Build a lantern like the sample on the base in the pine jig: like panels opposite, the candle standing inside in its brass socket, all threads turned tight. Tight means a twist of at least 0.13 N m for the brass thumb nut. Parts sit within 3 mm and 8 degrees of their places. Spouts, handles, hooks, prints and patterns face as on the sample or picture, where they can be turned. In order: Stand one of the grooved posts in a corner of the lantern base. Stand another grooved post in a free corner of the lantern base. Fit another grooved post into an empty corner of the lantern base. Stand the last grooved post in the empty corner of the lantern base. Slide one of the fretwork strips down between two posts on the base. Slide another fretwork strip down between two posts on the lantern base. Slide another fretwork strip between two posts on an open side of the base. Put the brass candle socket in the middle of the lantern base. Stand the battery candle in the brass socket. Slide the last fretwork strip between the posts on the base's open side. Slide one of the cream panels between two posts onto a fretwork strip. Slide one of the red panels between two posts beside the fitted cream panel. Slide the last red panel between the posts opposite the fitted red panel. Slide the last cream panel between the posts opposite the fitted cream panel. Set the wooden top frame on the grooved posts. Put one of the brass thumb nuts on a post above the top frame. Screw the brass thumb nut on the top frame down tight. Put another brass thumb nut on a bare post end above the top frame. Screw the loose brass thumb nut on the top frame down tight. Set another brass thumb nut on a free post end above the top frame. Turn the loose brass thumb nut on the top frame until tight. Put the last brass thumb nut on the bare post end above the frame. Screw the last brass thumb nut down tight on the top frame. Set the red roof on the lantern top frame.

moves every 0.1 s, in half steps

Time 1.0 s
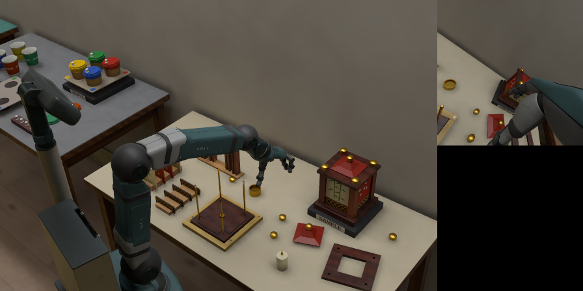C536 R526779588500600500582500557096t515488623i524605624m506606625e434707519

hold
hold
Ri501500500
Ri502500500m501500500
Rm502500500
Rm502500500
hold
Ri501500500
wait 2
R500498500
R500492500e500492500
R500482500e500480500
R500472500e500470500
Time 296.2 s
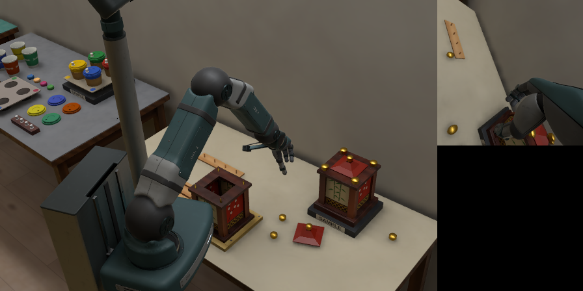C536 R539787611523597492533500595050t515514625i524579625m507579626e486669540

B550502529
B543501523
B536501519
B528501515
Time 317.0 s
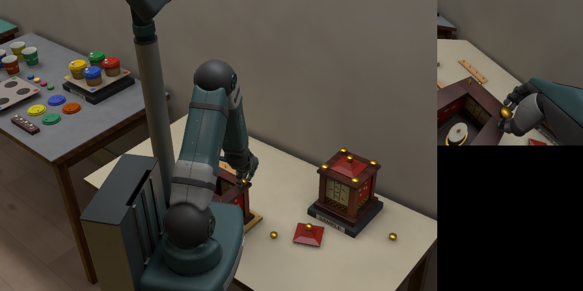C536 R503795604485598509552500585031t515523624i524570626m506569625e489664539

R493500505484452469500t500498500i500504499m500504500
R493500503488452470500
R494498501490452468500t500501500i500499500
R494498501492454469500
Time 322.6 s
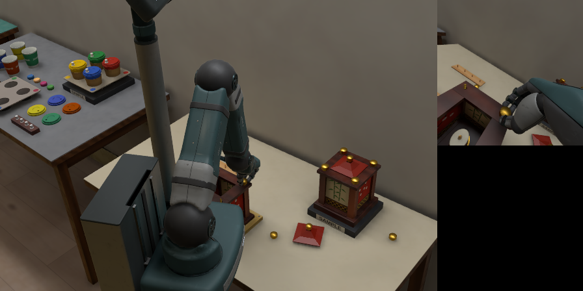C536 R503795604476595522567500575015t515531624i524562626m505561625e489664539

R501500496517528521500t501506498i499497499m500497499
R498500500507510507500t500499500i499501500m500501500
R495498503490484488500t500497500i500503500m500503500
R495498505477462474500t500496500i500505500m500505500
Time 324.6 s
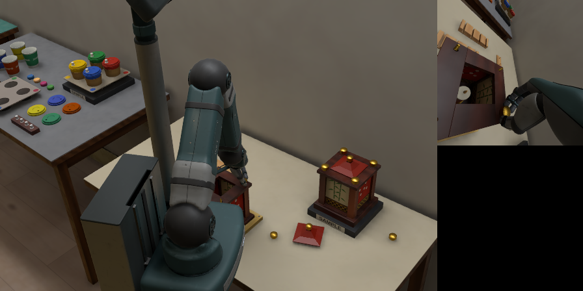C536 R502795604525597501494500600016t514531624i524563625m505561625e485663539

R504498501499532524500t504524491i498487496m500488495
R504500501501532524500t504527489i498486495m500487494
R504500501503532523500
R504500499503532523500
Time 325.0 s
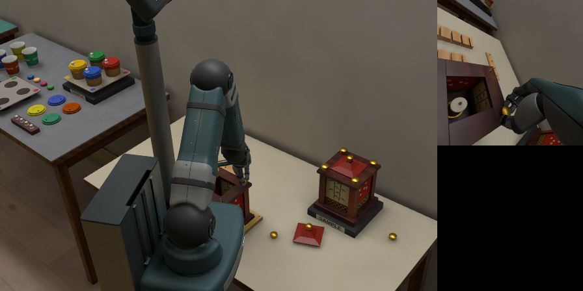C536 R503795604508600499518500598015t515532624i524563625m506561624e486663539

R502500500505532521500i497485495
R502500498507532521500
R502500498507532521500
R502500498507532521500
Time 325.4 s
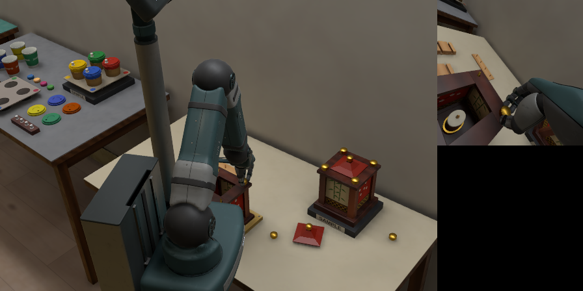C536 R503795604493600503540500592015t515531624i524563626m505561624e488663539

R500500498509532522500t504526489i497486494m500489495
R500500498511532520500
R500500498513532520500t504522492i498488496m500491497
R500500498515532520500t504526490i498485495m500489496
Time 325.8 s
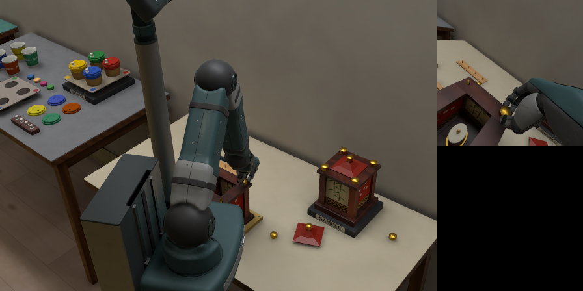C536 R503795603480597515560500580015t515531624i524563625m505561624e489664539

R498500498517530521500t504527489i498485494
R498500498517528521500
R498500500512518514500
R498498502505508507500
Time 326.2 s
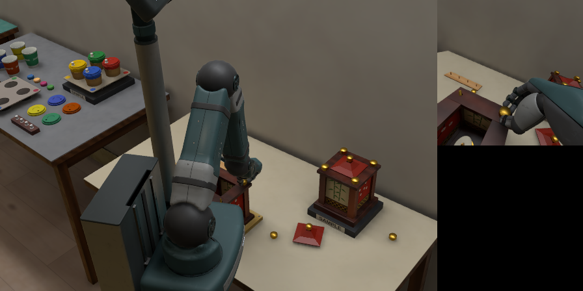C536 R503795603473592528572500569015t514531624i524563625m505561624e490665539

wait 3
Rt502514496i498493498m500494498
Rt501500500i500500501m500499500
Rt500498500i500502500m500502500
Rt500496500i500504500m500505500
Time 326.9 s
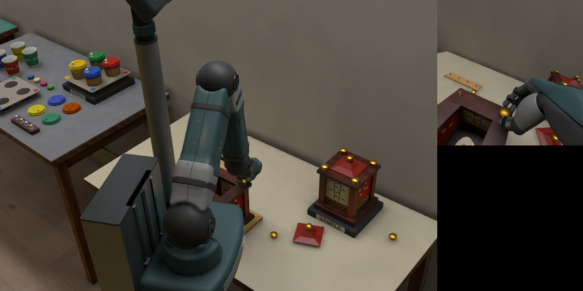C536 R503795603473592528573500569019t514528624i524564626m505562624e490665539

Rt501493500i500508499m500509500
R498500500t501493500i500506500m501508501
Rt501496500
hold
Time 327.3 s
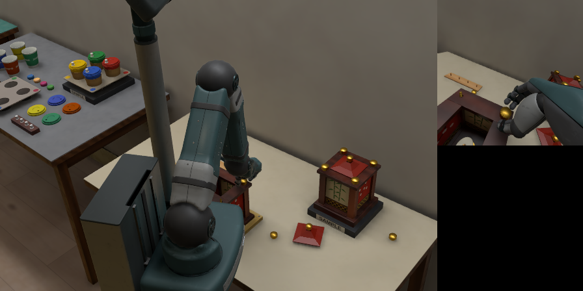C536 R503795604473592529573500569033t515522624i524571626m506571625e490665539

hold
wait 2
R499500504490482486500
R497500508477462474500
R495500507476452468500
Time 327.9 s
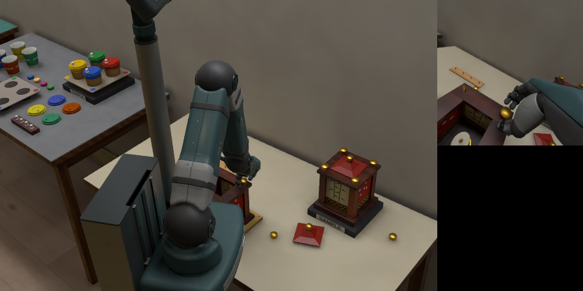C536 R503795604478596518563500578033t515522624i524571626m506571625e489664539

R495498505480452469500
R495498503484452469500
R493500503486454470500
R494500501490454468500
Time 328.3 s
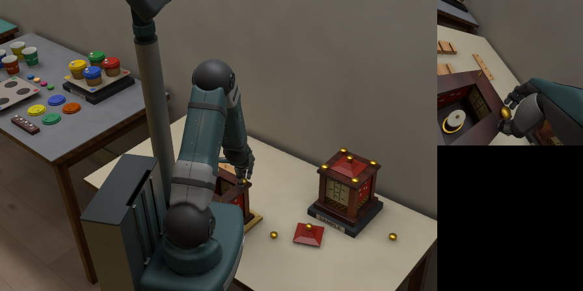C536 R503796604498600501532500595033t515522624i524571626m506571625e487663539

R494500501492452469500
R492500499495452467500
R492500499499452465500t500505501i500493500m500494500
R492500497503452462500t500511501i500489500m500489500
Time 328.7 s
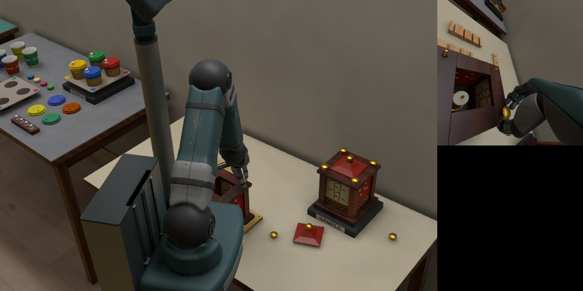C536 R502795604522597501497500600031t515523624i524569626m506569625e486663539

R493500495505456462500t500511500i500494500m500493500
R495500495503472476500t500506500i499494500m500495500
R498500500501494494500t501506498i499494499m500497499
R502500502498512512500t502516494i498489496m500492496
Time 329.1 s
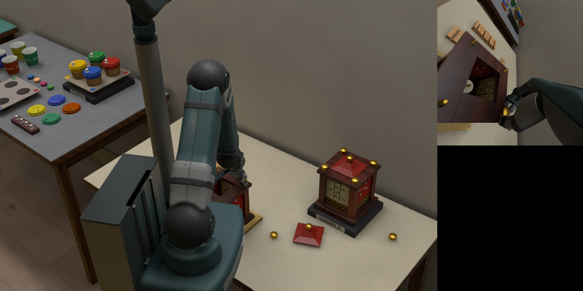C536 R502795604538592509477500597018t515529625i524563626m506562626e484664540

R504500503495526521500t503527489i498485494m500488494
R504498501496532526500t503524491i498487495m500490495
R504498501498532526500t504527490i497486495m499489495
R504500501499532524500t504528489i497486495m499488495
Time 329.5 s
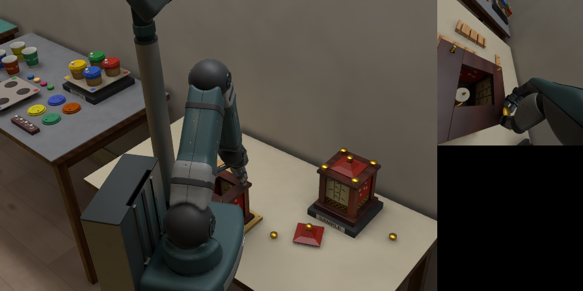C536 R502795604522597501497500600015t514531624i525561625m507561624e486663539

R504500501501532524500t504527489
R504500501503532523500t504526490
R504500501503532521500
R504500499505530521500t505524491i497487496m499490496
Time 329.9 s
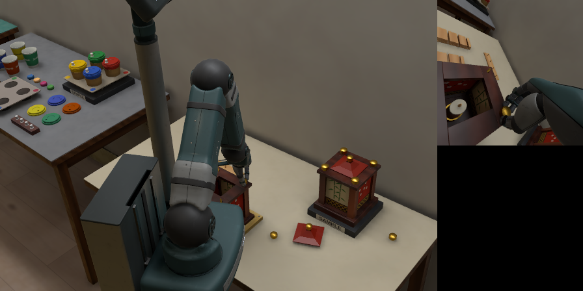C536 R503796604506600499521500598015t514531624i525561625m506561624e487663539

R504500499505532521500t505524492i497488496
R502500498507532521500t505523492m499491497
R502500498509532522500t503516496i498491497m500494499
R502500498509530520500
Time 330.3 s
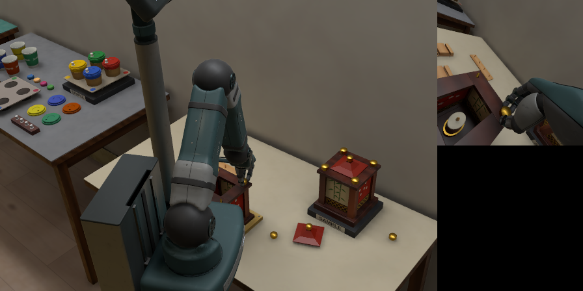C536 R503795604490599505543500590015t515530624i525561626m505561624e488663539

R502500498511530520500t503517495
R503500496513532520500t503516495m500495498
R501500496515532520500t503514496i498492498m500496499
R501500496517530521500i498492497m500495498
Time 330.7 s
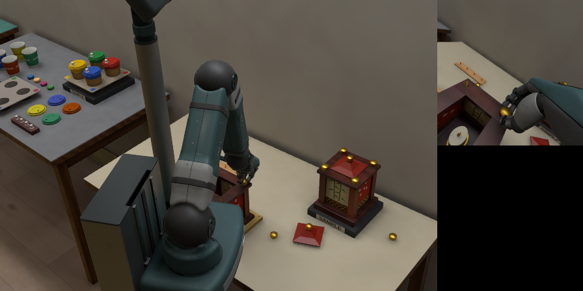C536 R503795604479596517562500578016t514530625i525562626m506561625e489664539

R501500496516528518500t503513496m500496499
R500500498510518514500t504514496m500495498
R500498500505508507500t504517495i498490497m500494498
Rt505520493i498489496m500492497
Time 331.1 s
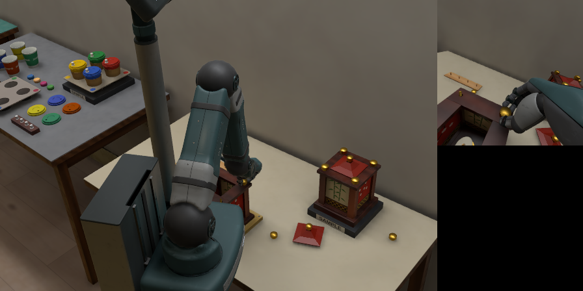C536 R503795604473592528572500569016t514530624i525562626m506561625e490665540

Rt505522493i497488496
Rt505521493
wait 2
Rt503511497i499494498m500496499
Rt500501500i501500500m500499500
Rt500498500i500502500m500502500
Rt500496500i500504500m500505500
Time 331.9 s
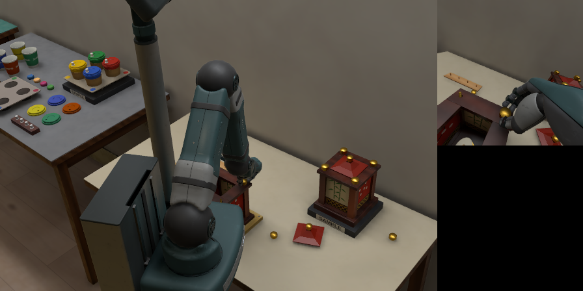C536 R503795604473592528573500569019t513528625i525562626m506562625e490665539

Rt501493499i500511499m500510500
Rt502493499i500508499
Rt502497500m500505501
Ri499501500
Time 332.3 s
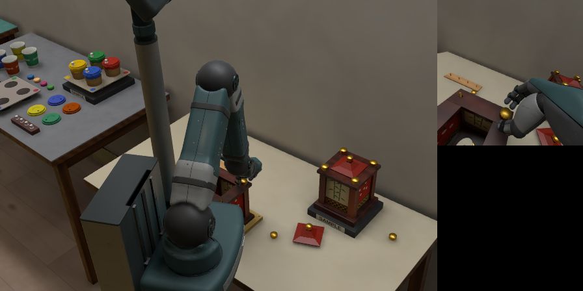C536 R503795604473592529573500569034t515522624i524572625m506571626e490665540

hold
hold
R498500502490482486500i500499500
R495500505479462475500
R495500505476452468500
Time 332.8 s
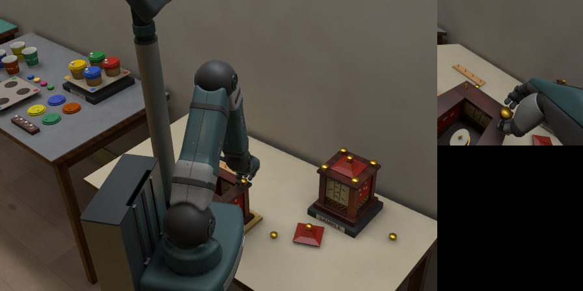C536 R503795604480597515559499580034t515522624i524571625m506571626e489664539

R495498505478452469500
R495498503484452469500
R493500503486454470500
R493500503490454468500
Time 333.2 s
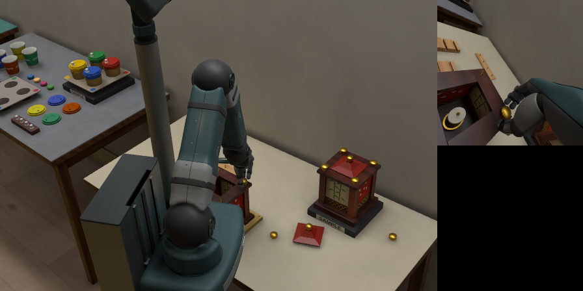C536 R503796604500600500528500596034t515522624i524571625m506571626e487663539

R494500501492452469500
R492500499497452467500
R492500499499452465500t500506500i500495500m500494500
R492500497501452462500t500503499i500498500m500498499
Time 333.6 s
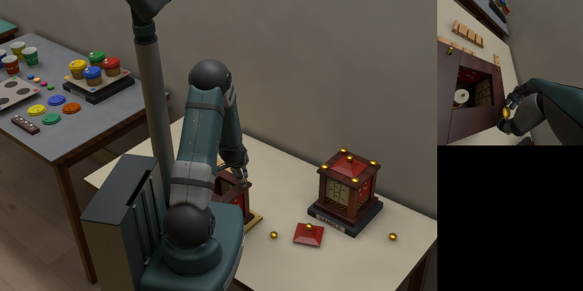C536 R502795604522597501497500600031t515523624i524570625m506570626e486663539

R493500495503456462500t501513497i499495499m500494498
R494500497503472476500t500504500i500496500m501495500
R498500500501494494500t500506501m501496501
R502500502498514512500t500495501i501497501m500497501
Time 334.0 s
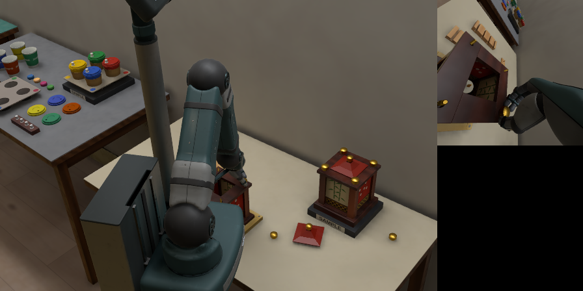C536 R502795604538592509477500597020t515529624i524565625m507564625e484664540

R504500503497526522500t500501500i500499500m500499500
R504500503496530526500t501513496i499494498m499494497
R506500501498532526500t502525491i498489496m499489495
R506500501501532524500t504530488i498487495m499486494
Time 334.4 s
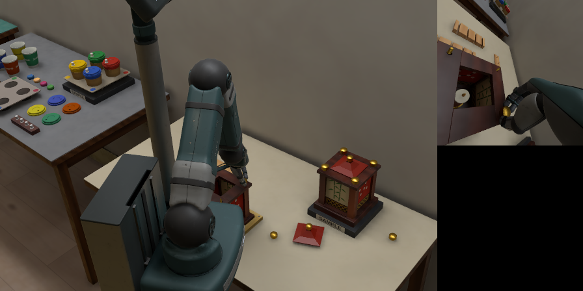C536 R502796604520598500500500600016t514531624i524563625m506562624e485663539

R504500501501532522500
R506498501501532522500i498487495
R506498501503532523500
R506500501505532521500
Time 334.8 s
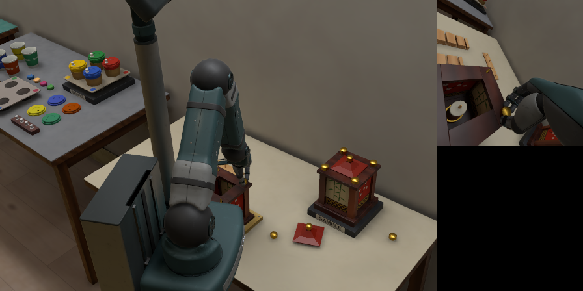C536 R502795604504600499523500597015t514531624i524562624m506561624e487663539

R506500501507532521500
R504500499507532521500
R504500499509532520500
R504500499509532520500
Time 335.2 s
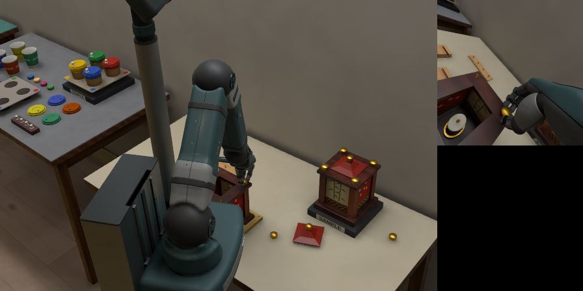C536 R503795604491599505543500591015t513531624i524561624m506561624e488663539

R504500499511532520500
R505500497513532520500t507529489
R503500496515532520500
R503500496515532520500
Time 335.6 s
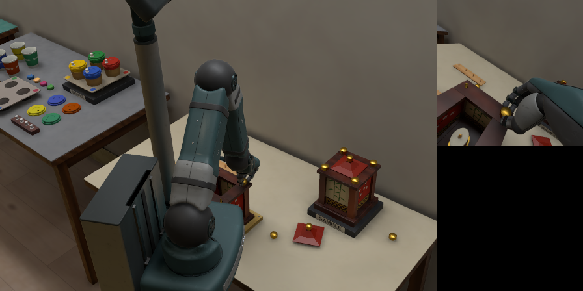C536 R503795604477595519564500577015t512531624i524561624m506562624e489664539

R503500496516528518500
R502500498512518512500
R500500500505508507500t509528488
hold
